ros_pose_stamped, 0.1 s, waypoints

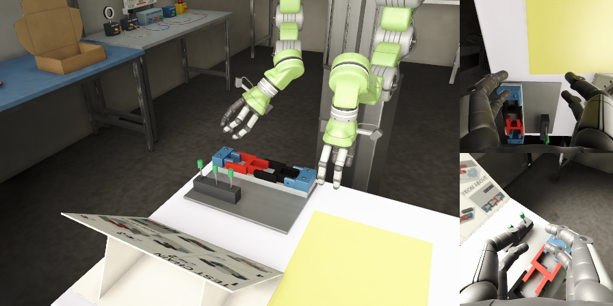R 513 -30 187, 63 -32 -70, -50 -86 -6, 29, tips 18 -23 147, 18 22 147, -18 22 147, -18 -22 146. L 447 306 170, 0 -1 -100, 94 35 0, 92, tips 18 54 147, 18 -54 146, -18 -54 146, -18 54 147. Base. Camera 1131 742 701, -53 -67 -52, -77 64 -4
right_pose: {position: {x: 0.5129, y: -0.0305, z: 0.1870}, orientation: {x: 0.888, y: -0.251, z: 0.377, w: 0.075}}
right_gripper: {position: 0.0286}
right_thumb: {thumb_x: 0.0184, thumb_y: -0.0226, thumb_z: 0.1466}
right_index: {index_x: 0.0184, index_y: 0.0219, index_z: 0.1467}
right_middle: {middle_x: -0.0184, middle_y: 0.0219, middle_z: 0.1467}
right_ring: {ring_x: -0.0184, ring_y: -0.0220, ring_z: 0.1464}
left_pose: {position: {x: 0.4474, y: 0.3055, z: 0.1700}, orientation: {x: 0.572, y: 0.820, z: -0.004, w: 0.004}}
left_gripper: {position: 0.0922}
left_thumb: {thumb_x: 0.0184, thumb_y: 0.0541, thumb_z: 0.1467}
left_index: {index_x: 0.0184, index_y: -0.0542, index_z: 0.1464}
left_middle: {middle_x: -0.0184, middle_y: -0.0541, middle_z: 0.1463}
left_ring: {ring_x: -0.0184, ring_y: 0.0542, ring_z: 0.1471}
base: {forward: 0.0000, left: 0.0000, turn_left: 0.000}

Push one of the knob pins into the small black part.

right_pose: {position: {x: 0.5285, y: 0.0630, z: 0.1777}, orientation: {x: 0.863, y: -0.176, z: 0.467, w: 0.082}}
right_gripper: {position: 0.0289}
right_thumb: {thumb_x: 0.0184, thumb_y: -0.0221, thumb_z: 0.1468}
right_index: {index_x: 0.0184, index_y: 0.0221, index_z: 0.1465}
right_middle: {middle_x: -0.0184, middle_y: 0.0221, middle_z: 0.1465}
right_ring: {ring_x: -0.0184, ring_y: -0.0223, ring_z: 0.1465}
left_pose: {position: {x: 0.4384, y: 0.3949, z: 0.1692}, orientation: {x: 0.575, y: 0.818, z: 0.001, w: 0.002}}
left_gripper: {position: 0.0919}
left_thumb: {thumb_x: 0.0184, thumb_y: 0.0544, thumb_z: 0.1467}
left_index: {index_x: 0.0184, index_y: -0.0547, index_z: 0.1471}
left_middle: {middle_x: -0.0184, middle_y: -0.0546, middle_z: 0.1470}
left_ring: {ring_x: -0.0184, ring_y: 0.0545, ring_z: 0.1471}
base: {forward: 0.0004, left: 0.0003, turn_left: 0.000}
